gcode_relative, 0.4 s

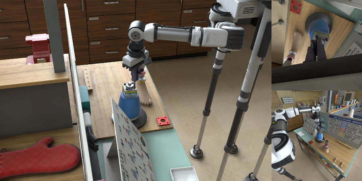R 718 207 1062, 0 -1 -100, 83 55 -1, 4. Base. Camera 989 1281 1865, -20 -76 -62, -97 23 3

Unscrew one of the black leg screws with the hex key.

G91 G1 X-0.4 Y0.0 Z9.4 A0.2 B-0.1 C-10.0 S0.3
